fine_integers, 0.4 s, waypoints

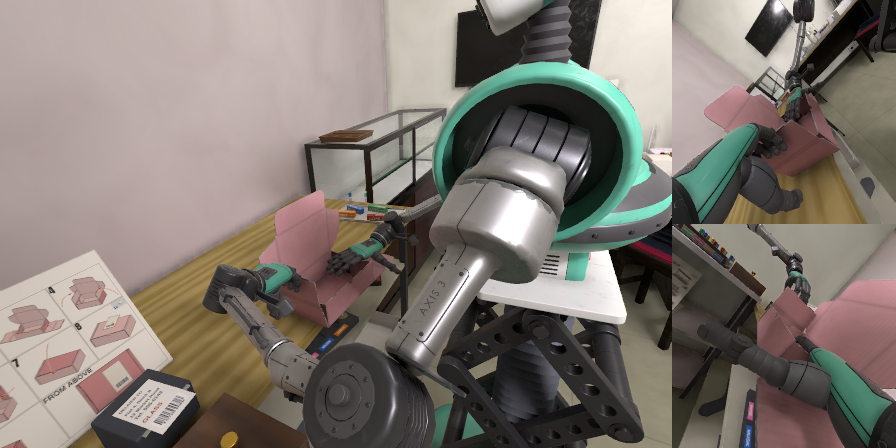R 424 -104 -9, 19 46 -87, 30 82 50, 96, tips 123 19 43, 29 144 95, 4 153 102, -17 145 98, -43 123 85. L 450 175 113, 20 -32 -93, -3 94 -33, 59, tips 15 -10 124, 21 -84 125, 4 -84 125, -13 -87 122, -28 -89 109. Base. Camera 12 623 563, 49 -77 -41, -86 -49 -10
42352,-10400,-917,5218,28839,7578,9600,12287,1859,4262,2861,14443,9540,386,15336,10232,-1740,14453,9778,-4306,12263,8513,44952,17464,11321,-927,29058,-4883,5917,1543,-985,12434,2117,-8383,12534,433,-8421,12505,-1260,-8652,12173,-2762,-8859,10929,0,0,0

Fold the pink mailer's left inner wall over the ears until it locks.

42152,-10608,-2164,5495,29207,7642,9577,12288,1859,4256,2483,14120,9871,391,15265,10219,-1733,14451,9782,-3746,12270,8500,44817,10341,9718,239,29247,-4664,6321,1542,-798,12417,2118,-8615,12534,333,-8621,12505,-1265,-8637,12178,-2703,-8851,10912,-1,-9,0
